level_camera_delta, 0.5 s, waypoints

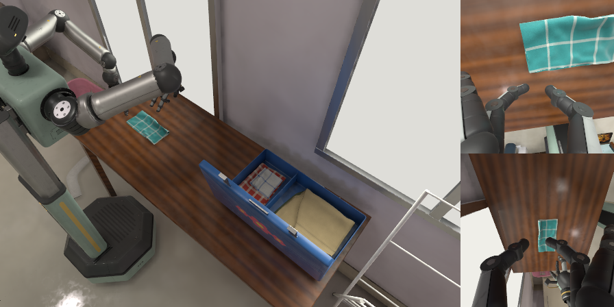R -276 1132 1174, -6 100 5, -65 0 -76, 27, tips 0 -23 145, 23 102 129, 0 21 146, -23 101 131. L -573 1346 1292, 4 100 -2, 59 -4 -81, 26, tips 0 22 145, 23 -103 129, 0 -21 147, -23 -102 129. Base. Camera 1452, 0 80 60, 100 0 0

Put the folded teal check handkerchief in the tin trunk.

R524461506499501500501t500499500i500500500m500500500r500502498 L517486500500493500500t500500500i500501501m500500500r500500500 B500500500
